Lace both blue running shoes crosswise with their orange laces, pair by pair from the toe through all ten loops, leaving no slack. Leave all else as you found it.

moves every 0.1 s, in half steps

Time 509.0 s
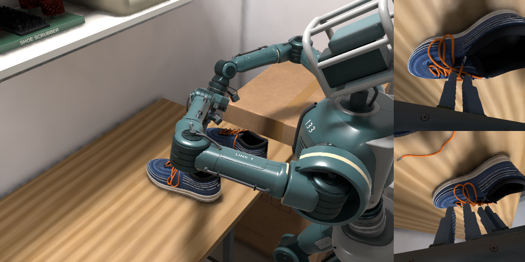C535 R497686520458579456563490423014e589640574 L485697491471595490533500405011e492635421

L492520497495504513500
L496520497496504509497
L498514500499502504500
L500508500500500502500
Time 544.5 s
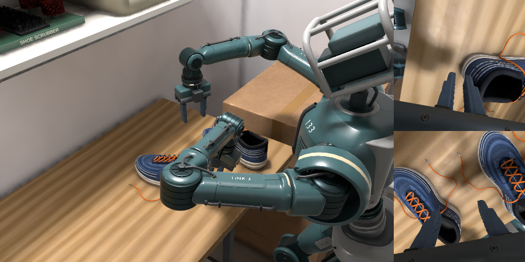C535 R492677520499600500588501547060e559626553 L508698470479597513417476550019e488637395

L488412467498500500540e510452457
L483412468498500500532
L483416470
L489448482
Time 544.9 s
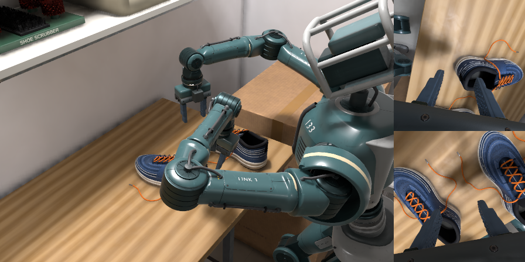C535 R492677520499600500588501547060e560626553 L505679464480597513417476550055e491628386

L497482493
hold
hold
L500502500
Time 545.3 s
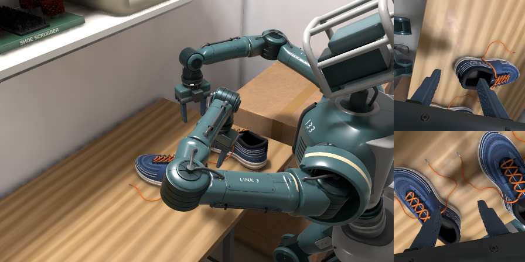C535 R492677520499600500588501547060e560626553 L505677463480597512417476550060e491627385

hold
hold
hold
hold
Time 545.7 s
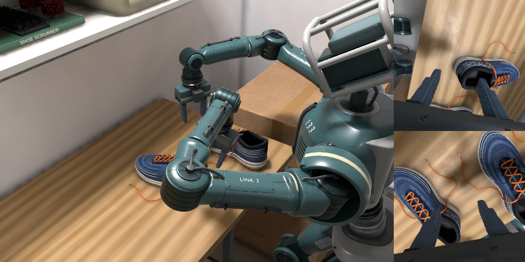C535 R492677520499600500588501547060e560626553 L505677463480597512417476550060e491627385

hold
hold
hold
hold
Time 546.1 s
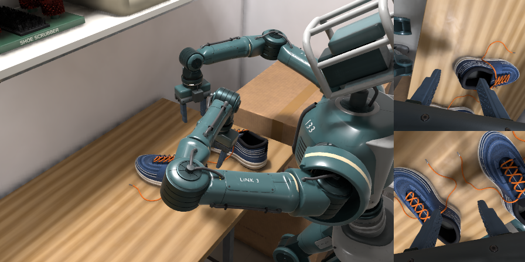C535 R492677520499600500588501547060e560626553 L505677463480597512417476550060e491627385

done
